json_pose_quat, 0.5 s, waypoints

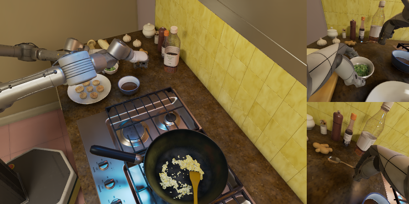R 836 -174 979, 15 17 -98, 94 -34 8, 0, tips 18 40 122, 20 56 124, 7 49 69, -11 47 61. L 715 -30 941, 16 -63 -76, -99 -10 -12, 76, tips 11 -5 134, 26 -100 136, 7 -94 135, -11 -47 60. Camera 285 -993 1814, 40 52 -76, 79 -61 1
{"right": {"position": [0.836, -0.174, 0.979], "rotation": [0.026, -0.812, -0.573, -0.108], "gripper": 0.000, "thumb": [0.018, 0.040, 0.122], "index": [0.020, 0.056, 0.124], "middle": [0.007, 0.049, 0.069], "ring": [-0.011, 0.047, 0.061]}, "left": {"position": [0.715, -0.030, 0.941], "rotation": [0.186, 0.682, -0.643, 0.294], "gripper": 0.076, "thumb": [0.011, -0.005, 0.134], "index": [0.026, -0.100, 0.136], "middle": [0.007, -0.094, 0.135], "ring": [-0.011, -0.047, 0.060]}}

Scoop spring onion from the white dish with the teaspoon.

{"right": {"position": [0.874, -0.166, 1.034], "rotation": [-0.004, -0.722, -0.691, -0.037], "thumb": [0.019, 0.051, 0.118], "index": [0.022, 0.045, 0.118]}, "left": {"position": [0.715, -0.029, 0.941], "rotation": [0.188, 0.678, -0.647, 0.294], "gripper": 0.061, "thumb": [0.012, -0.020, 0.134], "index": [0.025, -0.093, 0.136], "middle": [0.007, -0.087, 0.134], "ring": [-0.011, -0.046, 0.061]}}
